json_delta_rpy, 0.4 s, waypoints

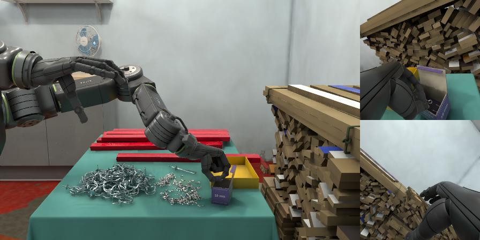R 568 151 1012, 50 47 -73, 53 50 68, 81, tips 13 -10 103, 18 89 104, 3 90 105, -11 90 102, -24 88 86. L 577 487 768, 43 11 -90, -13 -97 -18, 0, tips 15 -32 90, 16 -43 92, 5 -37 57, -8 -35 50, -18 -34 45. Camera 1090 -184 1103, -69 70 -21, 71 70 0

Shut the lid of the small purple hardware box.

{"right": {"position": {"x": -0.2, "y": 0.3, "z": -0.1}, "rotation": {"roll": -0.2, "pitch": 0.4, "yaw": 0.0}, "thumb": {"thumb_x": 0.1, "thumb_y": 0.3, "thumb_z": 0.3}, "index": {"index_x": 0.0, "index_y": -0.1, "index_z": 0.0}, "middle": {"middle_x": 0.0, "middle_y": -0.1, "middle_z": 0.0}, "ring": {"ring_x": 0.0, "ring_y": -0.1, "ring_z": 0.0}, "little": {"little_x": 0.0, "little_y": -0.1, "little_z": 0.0}}, "left": {"position": {"x": 0.0, "y": 0.3, "z": -0.1}, "rotation": {"roll": -0.1, "pitch": 0.2, "yaw": 0.4}, "grip": 0.06, "thumb": {"thumb_x": 0.0, "thumb_y": 5.7, "thumb_z": 0.0}, "index": {"index_x": -1.0, "index_y": -9.2, "index_z": -0.1}, "middle": {"middle_x": 0.0, "middle_y": 0.4, "middle_z": 2.6}, "ring": {"ring_x": 0.0, "ring_y": 0.5, "ring_z": 2.0}, "little": {"little_x": 0.3, "little_y": 0.0, "little_z": 0.1}}}
